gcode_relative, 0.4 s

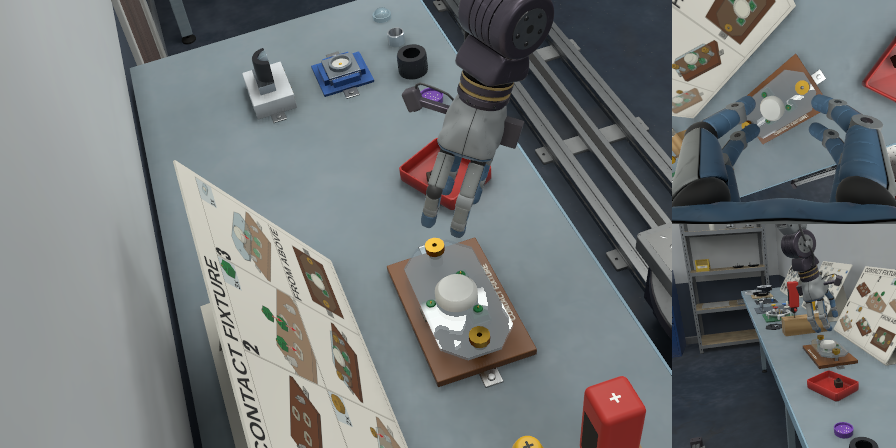R 710 158 140, 34 10 -94, -55 -79 -28, 62, tips 19 -39 147, 18 39 147, -18 39 147, -18 -39 147. Base. Camera 940 869 924, -8 -68 -72, -95 28 -16

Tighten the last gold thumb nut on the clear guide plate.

G91 G1 X-10.9 Y11.6 Z18.1 A-7.0 B-10.2 C11.8 S62.2
